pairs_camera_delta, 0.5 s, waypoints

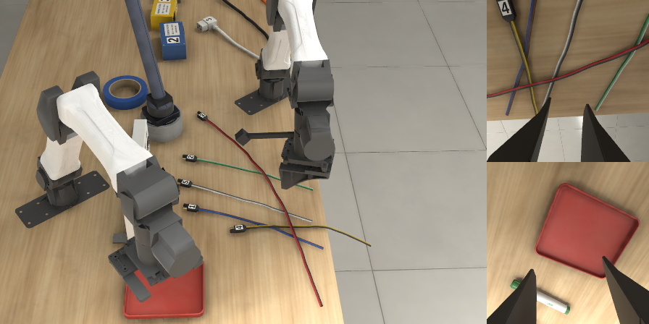R -175 181 1162, -3 66 75, 78 -45 43, 75. L 90 34 1365, 4 74 68, 24 -66 71, 38. Camera 1055, 2 -72 -70

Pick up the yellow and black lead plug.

L: position x=-85 y=+53 z=-28 rotation rx=-0.4 ry=-11.6 rz=-12.3
